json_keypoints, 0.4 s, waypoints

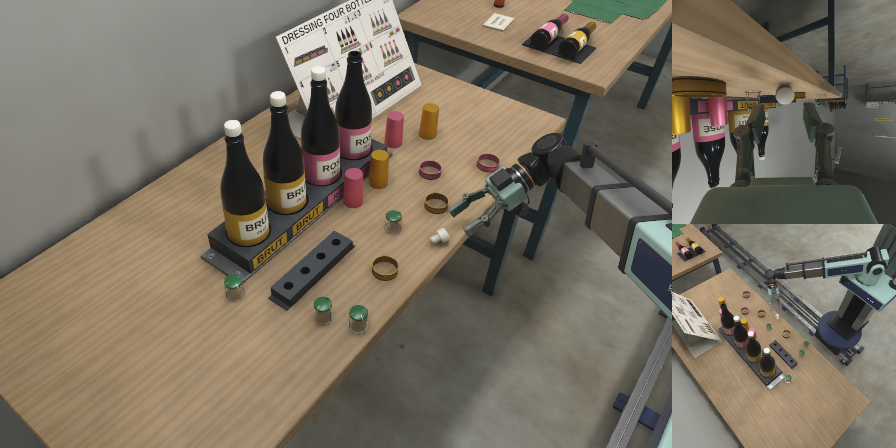R 607 -285 47, 43 75 -50, -87 50 0, 50. Camera 263 581 911, 44 -56 -70, -78 -62 0
{"arm": {"points": [555.9, -375.0, 107.6, 637.7, -302.2, 47.4, 576.9, -267.4, 47.5]}}

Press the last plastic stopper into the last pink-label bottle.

{"arm": {"points": [561.5, -358.7, 93.7, 644.6, -287.0, 33.8, 584.3, -251.3, 33.8]}}
